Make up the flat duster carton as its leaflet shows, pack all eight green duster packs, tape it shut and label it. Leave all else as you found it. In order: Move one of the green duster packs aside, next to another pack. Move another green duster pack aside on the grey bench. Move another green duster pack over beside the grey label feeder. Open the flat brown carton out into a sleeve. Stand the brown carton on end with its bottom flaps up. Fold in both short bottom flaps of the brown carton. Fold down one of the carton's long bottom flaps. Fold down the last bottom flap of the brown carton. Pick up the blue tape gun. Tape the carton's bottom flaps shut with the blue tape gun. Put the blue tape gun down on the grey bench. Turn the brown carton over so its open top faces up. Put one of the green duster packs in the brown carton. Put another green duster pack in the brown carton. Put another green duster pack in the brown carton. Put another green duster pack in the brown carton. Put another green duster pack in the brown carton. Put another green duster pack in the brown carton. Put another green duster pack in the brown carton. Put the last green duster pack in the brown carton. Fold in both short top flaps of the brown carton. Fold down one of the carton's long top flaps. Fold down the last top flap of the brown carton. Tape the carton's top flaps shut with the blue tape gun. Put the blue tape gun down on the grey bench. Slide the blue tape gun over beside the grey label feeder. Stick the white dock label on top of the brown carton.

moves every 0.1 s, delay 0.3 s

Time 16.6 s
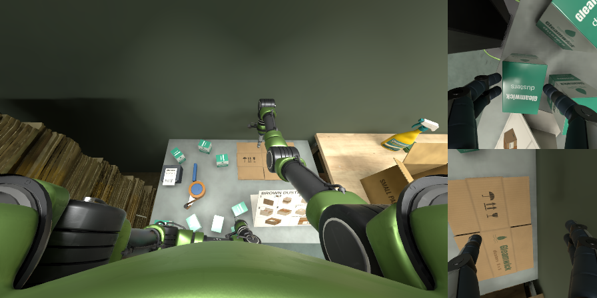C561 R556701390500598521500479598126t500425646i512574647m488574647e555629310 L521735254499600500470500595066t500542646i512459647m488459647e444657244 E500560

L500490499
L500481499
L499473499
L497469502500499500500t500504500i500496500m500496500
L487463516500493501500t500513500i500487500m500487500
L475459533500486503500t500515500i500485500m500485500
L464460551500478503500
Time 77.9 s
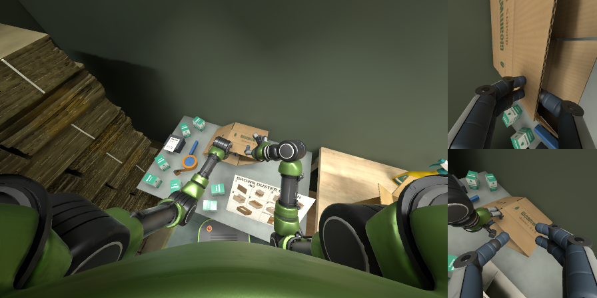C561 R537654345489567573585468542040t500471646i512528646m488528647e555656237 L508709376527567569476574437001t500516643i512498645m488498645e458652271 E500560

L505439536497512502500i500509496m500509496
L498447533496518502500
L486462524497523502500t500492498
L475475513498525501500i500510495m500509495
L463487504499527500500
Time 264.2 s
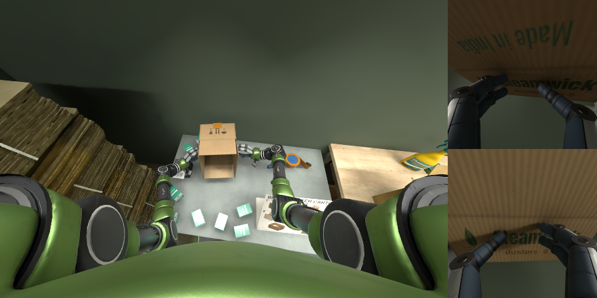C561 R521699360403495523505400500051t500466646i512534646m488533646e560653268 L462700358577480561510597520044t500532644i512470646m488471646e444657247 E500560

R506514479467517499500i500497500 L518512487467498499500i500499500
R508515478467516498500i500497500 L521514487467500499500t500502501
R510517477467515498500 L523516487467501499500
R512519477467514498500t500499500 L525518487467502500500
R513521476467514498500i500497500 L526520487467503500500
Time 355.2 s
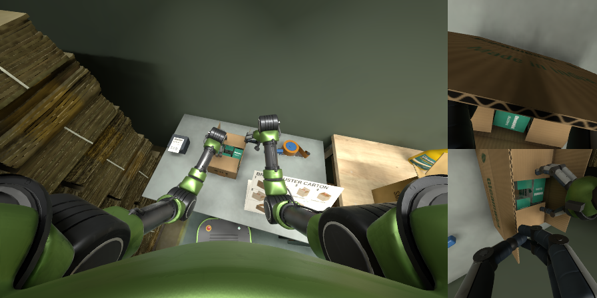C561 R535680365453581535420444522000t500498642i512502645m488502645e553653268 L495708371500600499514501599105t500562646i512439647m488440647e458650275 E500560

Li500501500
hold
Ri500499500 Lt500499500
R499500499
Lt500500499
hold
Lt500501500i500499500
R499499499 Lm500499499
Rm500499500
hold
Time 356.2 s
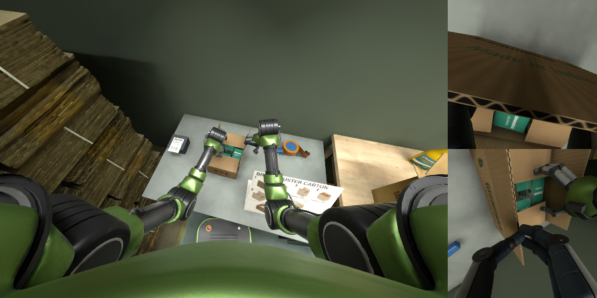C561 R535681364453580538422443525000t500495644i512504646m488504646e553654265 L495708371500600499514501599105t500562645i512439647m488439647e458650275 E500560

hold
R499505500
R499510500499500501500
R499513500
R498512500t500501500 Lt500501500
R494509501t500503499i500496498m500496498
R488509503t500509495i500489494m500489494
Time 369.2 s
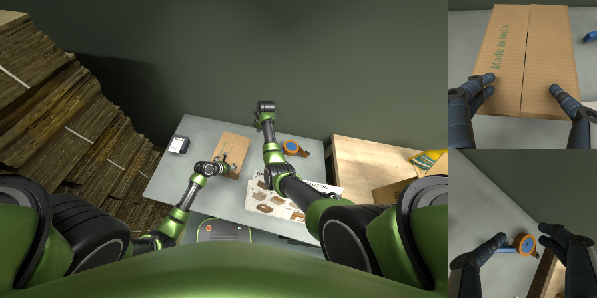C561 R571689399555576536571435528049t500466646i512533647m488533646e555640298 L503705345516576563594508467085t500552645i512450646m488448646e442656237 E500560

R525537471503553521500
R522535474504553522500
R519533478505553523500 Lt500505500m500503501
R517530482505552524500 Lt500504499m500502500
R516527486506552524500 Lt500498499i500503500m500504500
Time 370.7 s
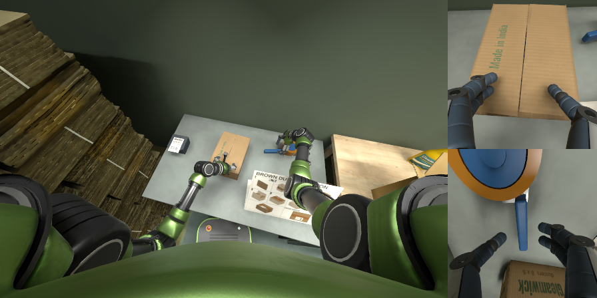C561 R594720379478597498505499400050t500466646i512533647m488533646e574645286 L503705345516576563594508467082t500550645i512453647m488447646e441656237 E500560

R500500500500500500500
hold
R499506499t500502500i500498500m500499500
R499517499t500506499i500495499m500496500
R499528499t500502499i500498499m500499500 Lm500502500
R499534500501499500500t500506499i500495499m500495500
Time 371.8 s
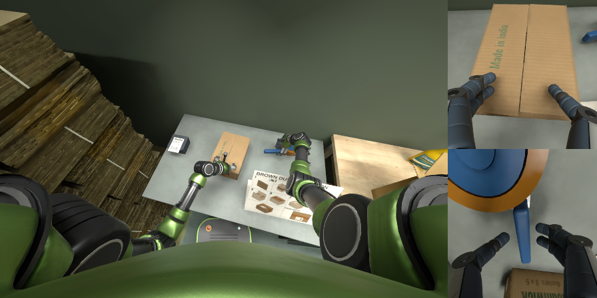C561 R595729379476597500501500400041t500471645i512529646m488530646e576642289 L503705345516576563594508466084t500550645i512451647m488448646e441656237 E500560

Ri500495500
Ri500495500
Rt500505500i500495500m500495500
Rt500505500i500495500m500495500
Ri500495500m500495500
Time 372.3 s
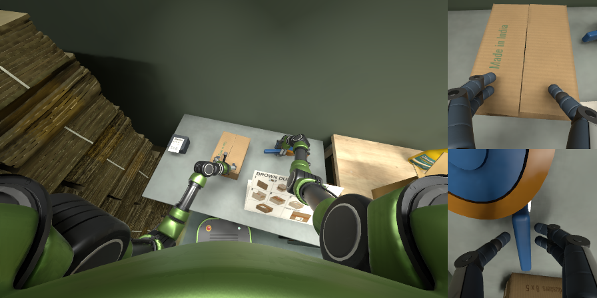C561 R595732379476597500502500400035t500474645i512526647m488526647e576642290 L503705345516576563594507466084t500550645i512451647m488448646e441656237 E500560

Rt500505500i500495500m500495500
Rt500505500i500495500m500495500
Rt500505500i500498500m500495500
Rt500502499i500498499m500498499
Rt500506497i500494498m500495498
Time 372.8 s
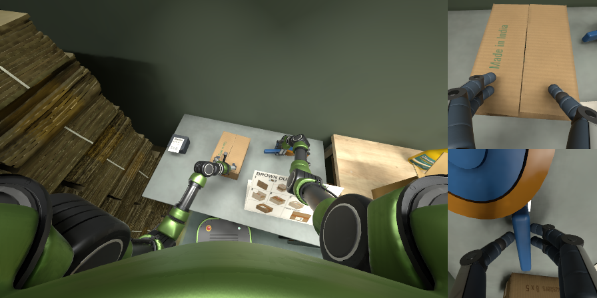C561 R595732379476597500502500400022t500480645i512519647m488519647e576642290 L503705345516576563594507466084t500550645i512451647m488448646e441656237 E500560

Rt500511495i500490496m500492496
Rt500513495m500490497
Ri500490497
R502489500500500498500m500491497
R506472500500500495500
R510456500500500491500
R515446500500500489500
R520443499500500488500
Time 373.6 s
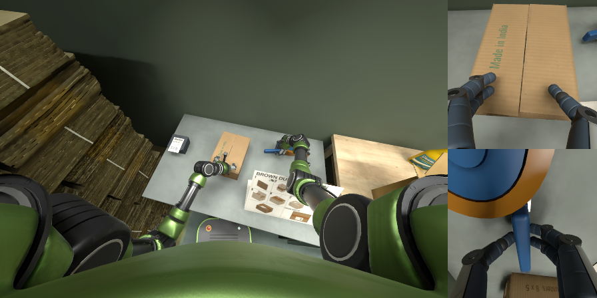C561 R595731379476597500502500400017t500483645i512517647m488517646e576642290 L503705345516576563594507466084t500550645i512451647m488448646e441656237 E500560

R524443500501500488500
R529446500501500488500
R533449500500500488500
R537453500500500488500
R541456500500501488500
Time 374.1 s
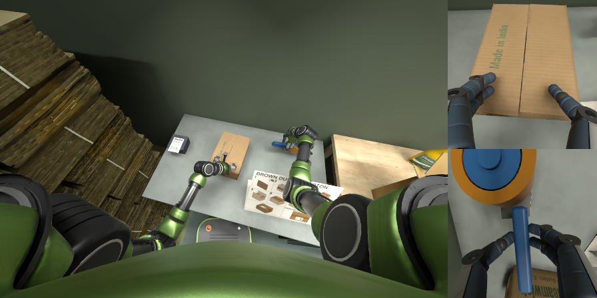C561 R602711379490600500502500400017t500482645i512516647m488516646e573646284 L503705345516576563594507466084t500550645i512451647m488448646e441656237 E500560

R544460500500501488500
R547464500500500488500
R550468501501500488500
R552473500501500488500
R554477501501500488500
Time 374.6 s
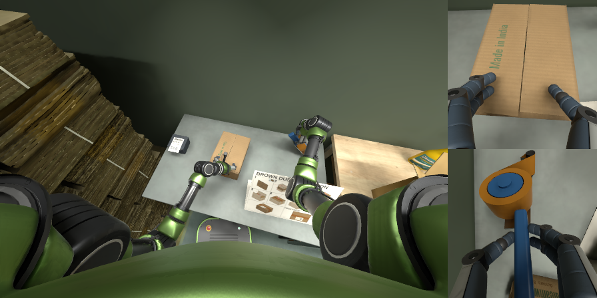C561 R618694379506600500502500400017t500482645i512516647m488516646e575645285 L503705345516576563594507466084t500550645i512451647m488448646e441656237 E500560

R556481500500500488500
R547486501500500490500
R531491500500500493500
hold
hold
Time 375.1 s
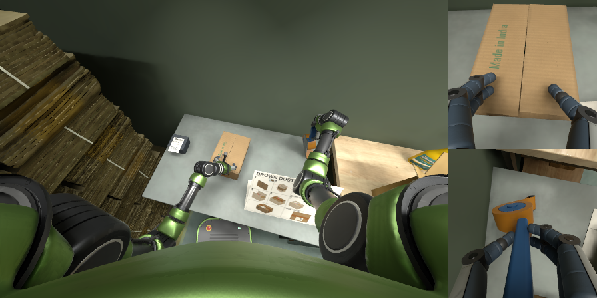C561 R639685380521598500502500400017t500482645i512516647m488516646e582641288 L503705345516576563594507466083t500550645i512451647m488448646e441656237 E500560

hold
hold
R498498500501500499500
Rm500493498
Rt500519491i500486494m500488496
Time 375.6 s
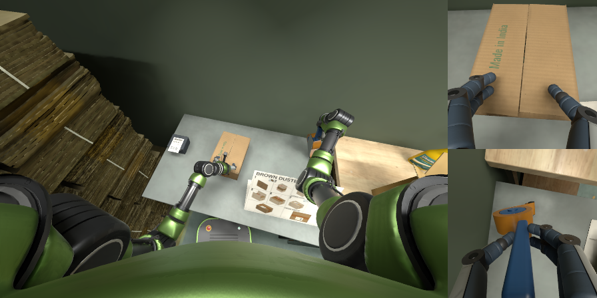C561 R645684380525597500502500400017t500482645i512516647m488516646e585639290 L503705344516576563594507466083t500550645i512451647m488447646e441656237 E500560

Rt500523488i500483492m500484494
R499487499t500524488i500482492m500483494
R499469499
R499461499
R499468500
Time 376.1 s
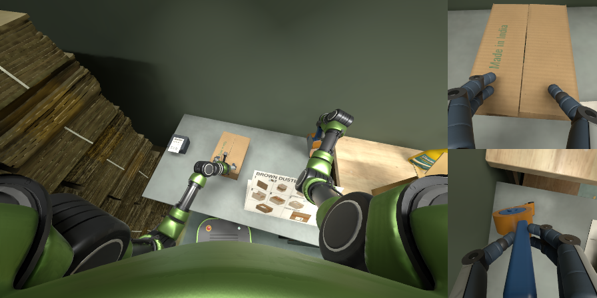C561 R645684380526597501502500400016t500483644i512516646m488517646e584639290 L503705345516576563594507466083t500550645i512451647m488447646e441656237 E500560

hold
hold
hold
hold
R499498499
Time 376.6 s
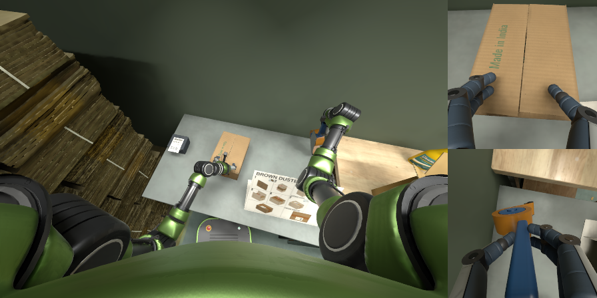C561 R645674380526597501502500400016t500483644i512516646m488517646e585638291 L503705345516576563594507466083t500550645i512451647m488447646e441656237 E500560

hold
hold
R498497499
hold
hold
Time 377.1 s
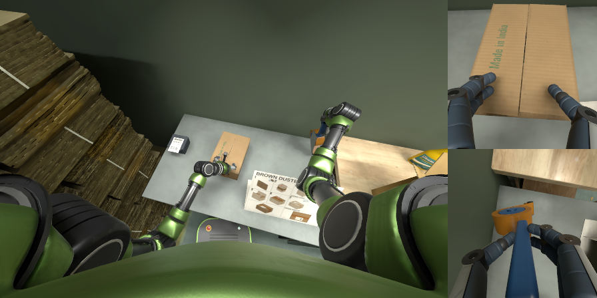C561 R645674380526597501502500400016t500483644i512516646m488517646e585638291 L503705344516576563594507466083t500550645i512451647m488447646e441656237 E500560

R499498499
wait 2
R488500495494490496500
R476503491488479492500
R465505487481466488500
R461505484477458485500
R462505483475452484500
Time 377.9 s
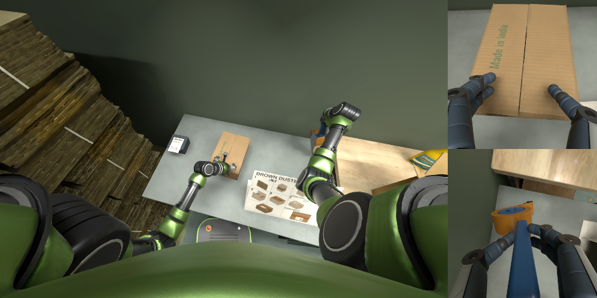C561 R644674379527596499506497400016t500483644i512516646m488517646e585639291 L503705344516576563594507466083t500550645i512451647m488447646e441656237 E500560

R466505484475450483500
R471505486476449483500
R475505489477449483500
R479505491477448483500t500521490i500480491
R482505493477448484500
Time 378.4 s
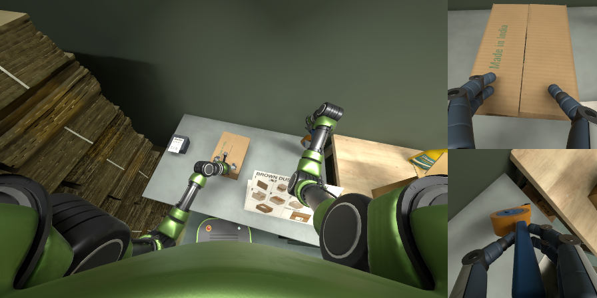C561 R631677373549587493555463425016t500484644i512517647m488517646e577642289 L503705345516576563594507466083t500550645i512451647m488447646e441656237 E500560

R484506495477447484500
R485506498477447485500
R487506500477447485500
R488506502476448486500t500520491m500481492
R490507502476448487500
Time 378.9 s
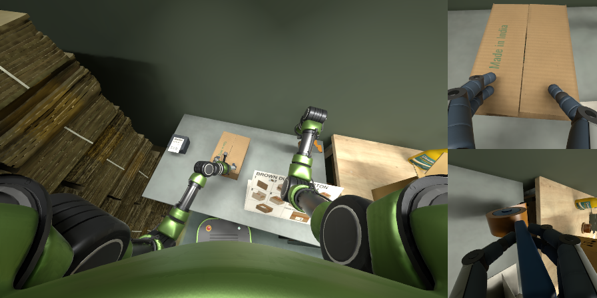C561 R624679370567573510574434491016t500484644i512517647m488518647e571646285 L503705345516576563594507466083t500550645i512451647m488447646e441656237 E500560

R490507503475448488500
R491506503474448488500
R492504504473448488500
R493502503471449489500
R494499503470450489500
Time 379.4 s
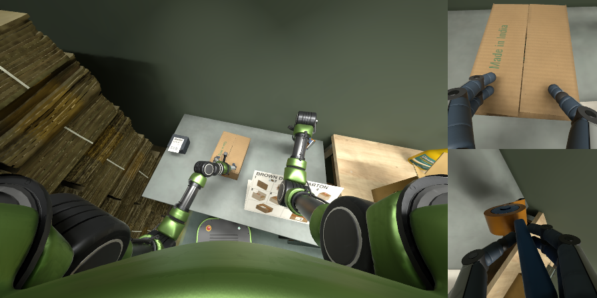C561 R620682371564569533548430552016t500484644i512517647m488518647e567648282 L503705345516576563594507466083t500550645i512451647m488447646e441656237 E500560

R496495502468451490500
R497491502467452491500
R499485501465453491500
R501478501464454491500
R503469501462455491500
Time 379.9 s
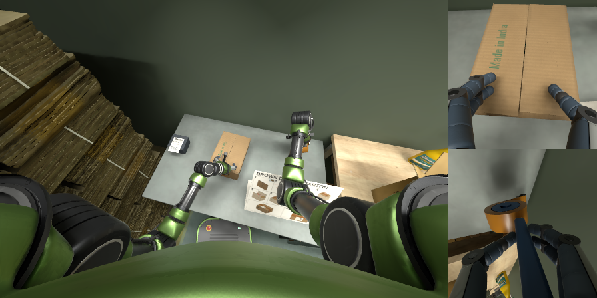C561 R618683374545578544481460590016t500484644i512517647m488518647e566648283 L503705345516576563594507466083t500550645i512451647m488448646e441656237 E500560

R504461500460456491500
R506449501459458491500
R506440501458460492500
R506436501462466492500
R504441500467473493500
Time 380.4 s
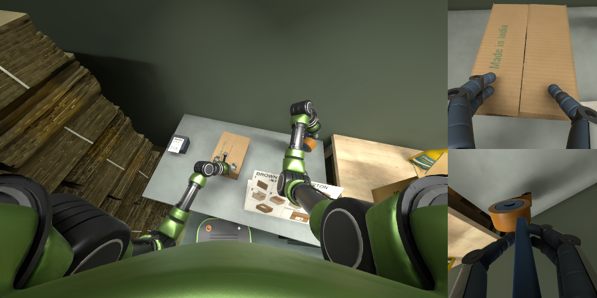C561 R618673374531592524427507568016t500483644i512516646m488517646e567644290 L503705345516576563594507466083t500550645i512451647m488447646e441656237 E500560

R502457499478482495500
hold
hold
hold
hold
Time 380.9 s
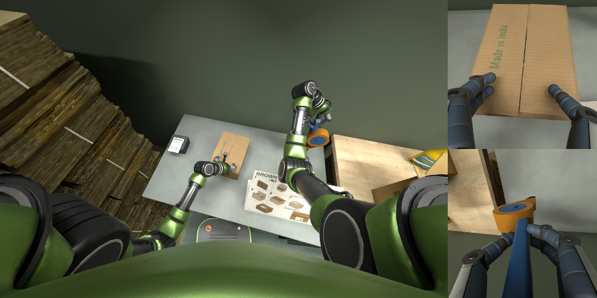C561 R621652374535594496410535525016t500483645i512515646m488516646e568636301 L503705344516576563594507466084t500550645i512451647m488448646e441656237 E500560

hold
R499498500
L499507500 B499502499
L500507502 B497505496
L501507504499498501500 B496508494
L502507505 B495510493
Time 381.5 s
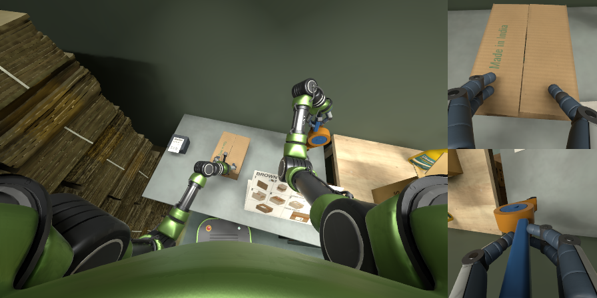C561 R621651374535593494409536522016t500483645i512515646m488516646e568636302 L503705344516576563594507466084t500550645i512451647m488448646e441656237 E500560

Rt500523489i500483493m500483494 L502508505499498501500 B495510493
R498498499499500499500 L502508504499498501500 B495509494
B497505496
hold
hold
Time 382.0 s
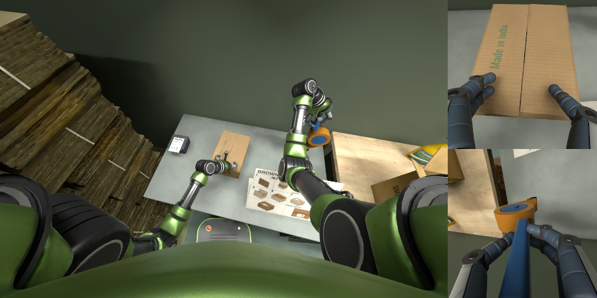C561 R621651374535593494409536522016t500483645i512515646m488516646e568636302 L505705347515576563595507468084t500551645i512451647m488448646e443656239 E500560

hold
hold
L498507499
hold
hold
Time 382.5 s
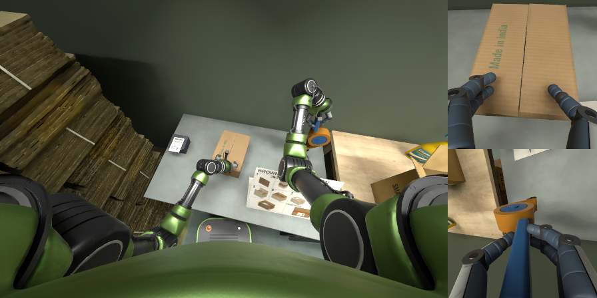C561 R620651374535593493409536522016t500483645i512515646m488516646e567635302 L505706347515576563595507469083t500549645i512451647m488447646e442657240 E500560

hold
R488505510498494502500 L498504499500500501500
R476511521496487505500 L497507499500499501500
R462517533495479508500 L497508499
R452519540494474510500
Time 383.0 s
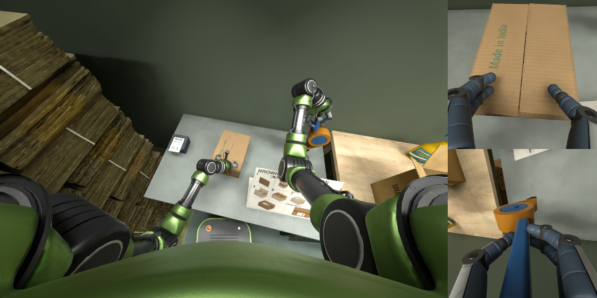C561 R621651374535593493409536522016t500483645i512515646m488516646e568635302 L505706347515576563595507469083t500550645i512451647m488447646e443657240 E500560

R446518543495471511500
R442516544496469511500
R440514543497468510500
R438512542498468510500
R435509540499467509500
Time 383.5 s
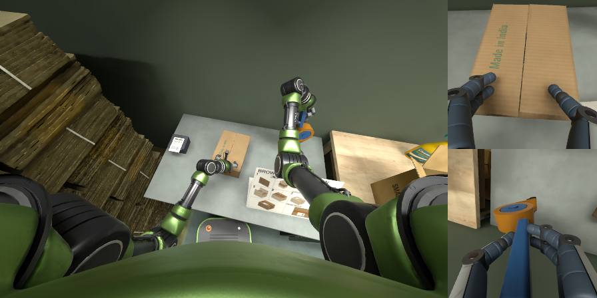C561 R605658387526597496404525492016t500483645i512515646m488516646e564633305 L505706347515576563595507469083t500550645i512451647m488448646e443656240 E500560

R433506539500467509500
R431504536501467509500
R429503535501467508500
R427502532502468508500
R425501530503468508500
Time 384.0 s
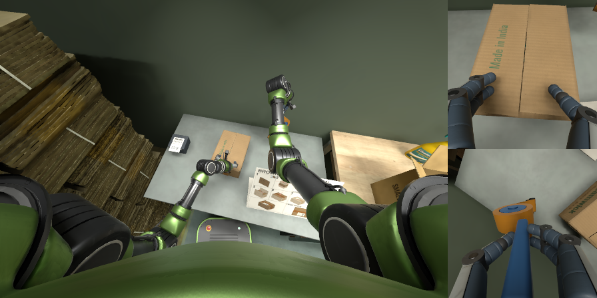C561 R580663404513599501414512450016t500483645i512515646m488516646e557630310 L505706347515576563595507469084t500550645i512451647m488448646e443656240 E500560

R423501527504468508500
R422501523504468507500
R429502518504472506500
R439501513504476505500
R459501508503484504500
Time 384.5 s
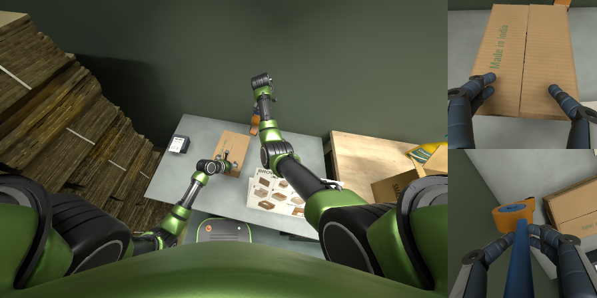C561 R551665416501600506442506418016t500483645i512515646m488516646e549626313 L505706347515576563595507469084t500550645i512451647m488448646e443656240 E500560

R478499504 L498508498
hold
hold
hold
hold
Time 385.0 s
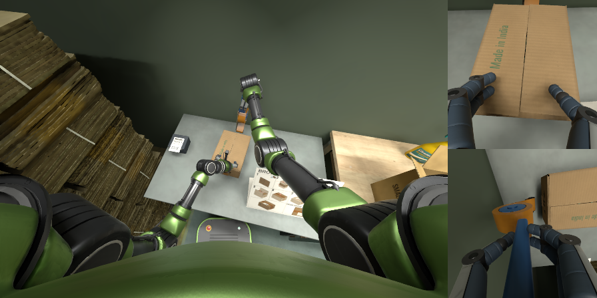C561 R532666421494599509465506407016t500483645i512515646m488516646e544623315 L505706347515576563595507469084t500551645i512451647m488448646e443656240 E500560

hold
hold
R501498499
hold
hold
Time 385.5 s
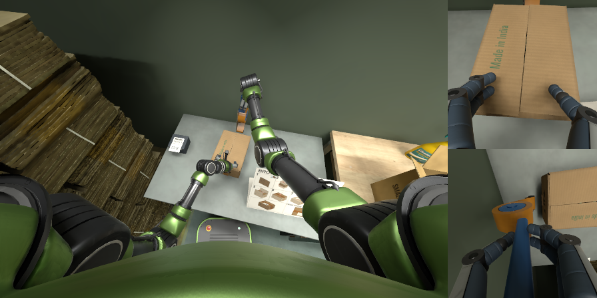C561 R532666421493599509465506406016t500483645i512515646m488516646e544623315 L505706347515576563595507469084t500551645i512451647m488448646e443656239 E500560

R497503486499499503500
R493506474497498505500
R490507466494498506500
R489503466490498505500
R489500469488498505500
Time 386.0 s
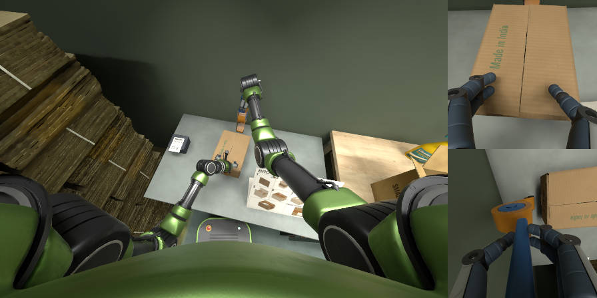C561 R532666420492599509465506406016t500483645i512515646m488516646e544624314 L505706347515576563595507469084t500551645i512451647m488448646e443656239 E500560

R490498472487498505500
R493499479490498504500m500481492
hold
hold
hold
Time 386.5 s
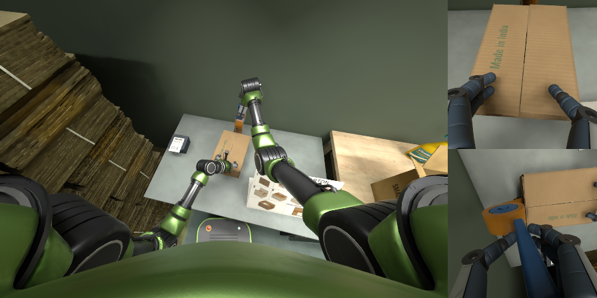C561 R527668407485599496468491406016t500483644i512516647m488517647e544629309 L505706347515576563595507469084t500551645i512451647m488448646e443656239 E500560

Ri500485493m500483493
hold
R499499496
R498494493498503501500
R497489488502505501500
R495483484504505500500
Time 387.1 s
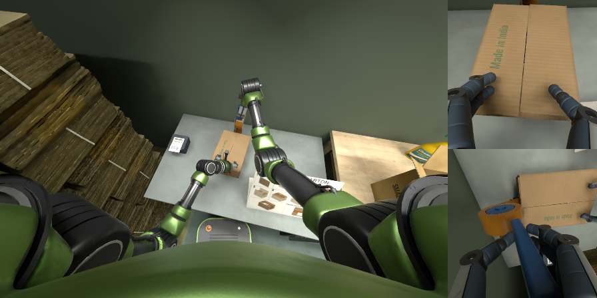C561 R527668405484599495469490405016t500481644i512514646m488515646e544630308 L505706347515576563595507469084t500551645i512451647m488448646e443656239 E500560

R494479481505503499500
R493478479505502499500
R492480478506501498500
R491484475507500497500
R490487473509500497500
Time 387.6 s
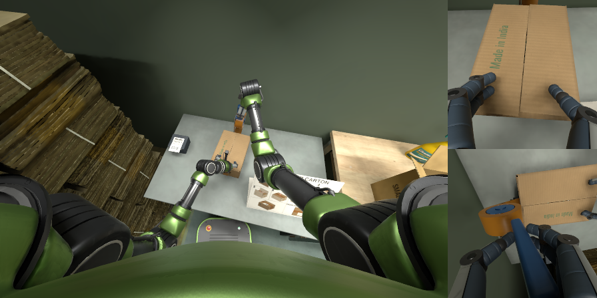C561 R526664402485599502465497406016t500481644i512514646m488516647e544634303 L505706347515576563595507469084t500551645i512451647m488448646e443656239 E500560

R490492471510500496500
R490496469511500496500
R490500469512500496500
R489503469513499496500
R490505469513499495500
